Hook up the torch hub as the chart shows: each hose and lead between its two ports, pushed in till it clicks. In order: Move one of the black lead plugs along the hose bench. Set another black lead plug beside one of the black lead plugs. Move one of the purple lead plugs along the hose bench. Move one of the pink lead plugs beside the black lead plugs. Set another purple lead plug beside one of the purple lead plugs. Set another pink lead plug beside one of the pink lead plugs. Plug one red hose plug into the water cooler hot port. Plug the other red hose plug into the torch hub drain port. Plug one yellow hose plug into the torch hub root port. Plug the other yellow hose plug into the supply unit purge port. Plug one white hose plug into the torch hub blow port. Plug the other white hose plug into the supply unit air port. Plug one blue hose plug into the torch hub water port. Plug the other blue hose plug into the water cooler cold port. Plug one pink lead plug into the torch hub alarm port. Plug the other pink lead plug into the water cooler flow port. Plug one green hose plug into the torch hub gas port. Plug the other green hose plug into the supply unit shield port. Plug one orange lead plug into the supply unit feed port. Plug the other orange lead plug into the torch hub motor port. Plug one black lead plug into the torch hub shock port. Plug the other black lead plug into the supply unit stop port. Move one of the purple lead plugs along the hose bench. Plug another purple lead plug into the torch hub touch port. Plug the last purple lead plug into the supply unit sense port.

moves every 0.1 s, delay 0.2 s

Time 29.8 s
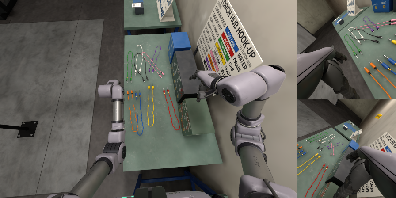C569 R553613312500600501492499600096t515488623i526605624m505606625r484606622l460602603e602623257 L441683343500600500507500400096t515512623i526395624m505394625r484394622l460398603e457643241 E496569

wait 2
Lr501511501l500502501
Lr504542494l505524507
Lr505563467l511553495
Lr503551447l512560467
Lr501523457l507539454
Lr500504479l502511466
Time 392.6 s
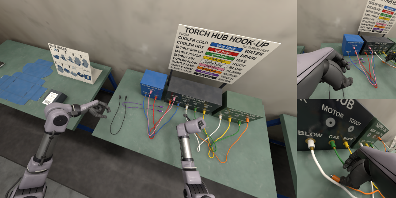C564 R584707304499600507592498540023t515528625i522566625m505566626r489540566l473538559e550652209 L437647303563572471473486405022t515472624i522434626m505434625r489460566l473462559e384630215 E500564

R496510499
R495509498
R496509498
R497508498
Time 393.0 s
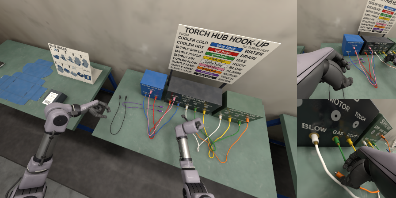C564 R582711303499600507592498540023t515528625i522566625m505566626r489540566l473538559e549652210 L437647303563572471473486405022t515472624i522434626m505434625r489460566l473462559e384630215 E500564

R499506499m500499499
hold
hold
hold
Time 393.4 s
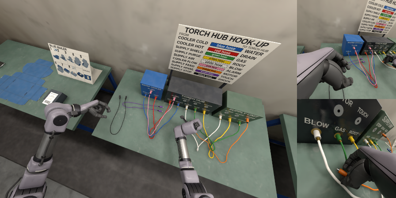C564 R582713303499600507592498540023t515528625i522566625m505565625r489540566l473538559e549652210 L437647303563572471473486405022t515472624i522434626m505434625r489460566l473462559e384630215 E500564

Rt500504499i500497500m500497500
Rt500506500i500496500m500496501
Ri500496500
Rt500504500i500496500m500495500
R499502499t500505500i500496500m500494500
Rt500505500i500495500m500494500
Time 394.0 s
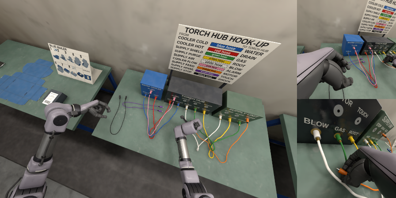C564 R582713303499600507592498540013t515533625i522561625m505561626r489540566l473538559e549652210 L437647303563572471473486405022t515472624i522434626m505434625r489460566l473462559e384630215 E500564

Rt500501500i500499500m500499500
R499502499t502516494i499492497m500492496r500500499l500500499
Rt504530487i499484494m500485492r500500497l500500497
Rt505539480i498479491m500480489
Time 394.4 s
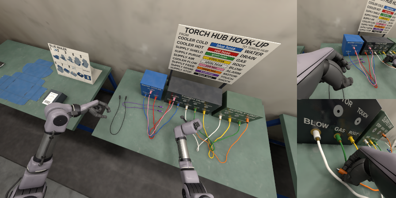C564 R582713303499600507592498540008t515536624i522559625m505558625r489540565l473538559e549652210 L437647303563572471473486405022t515472624i522434626m505434625r489460566l473462559e384630215 E500564

Rt505537481r500500497
Rm500482491r500500497l500500498
Rl500500498
R499498500t505531485i499483493m500485492r500500497l500500498
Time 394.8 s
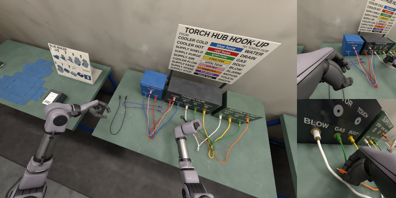C564 R582713303499600507592498540006t514537624i521559625m505557625r489540562l473538556e549652210 L437647303563572471473486405022t515472624i522434626m505434625r489460566l473462559e384630215 E500564

R499491500t504527488i499485494m500487493l500501498
R499481501500502501500t503524490i499487495m500488494r500501497l500501498
R499472502499504503500t502516494i499491497m500492496r500501497l500501498
R499469504499508506500t502514496i499492498m500493497l500501498
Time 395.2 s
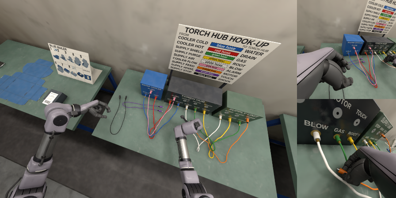C564 R582709303499600507592498539006t514537624i521559625m505557625r488541559l473539553e548652209 L437647303563572471473486405022t515472624i522434626m505434625r489460566l473462559e384630215 E500564

R500473505498514510500t502515495m500492497r500501498l500501498
R500478505498518513500t502517494i499491497
R501480505498519514500t502515495i499492497m500492497r500502499l500501499
R501482505499519514500t502516495m500492496r500501500
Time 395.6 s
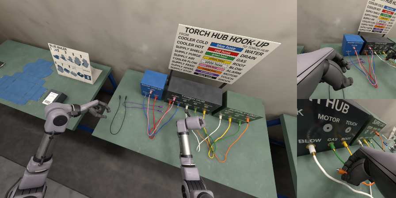C564 R581698305487599507597512522007t514536625i521559626m505557626r488542556l472540551e549652215 L437647303563572471473486405022t515472624i522434626m505434625r489460566l473462559e384630215 E500564

R500484505500520514500t503517494i499491497m500491496
R500485507501520514500
R500485508502519514500
R500485509503518513500
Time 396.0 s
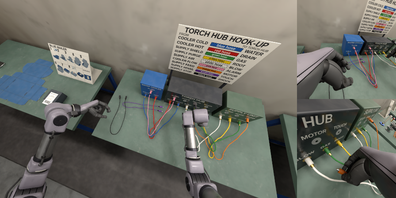C564 R580690308467593515594534491007t514536625i521559626m505557626r488543556l472540551e555651222 L437647303563572471473486405022t515472624i522434626m505434625r489460566l473462559e384630215 E500564

R500487510503515511500t502514495i499493497m500493496
R500490510503512509500t502512496i499493498m500494497
R501493510502508506500i499494498
R500497506501504503500
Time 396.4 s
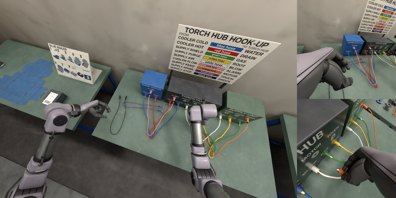C564 R580685312459587526585547475007t514536625i521558626m505557626r488543556l472540551e562650227 L437647303563572471473486405022t515472624i522434626m505434625r489460566l473462559e384630215 E500564

hold
hold
hold
R503499507498500501500
R505498514496500502500
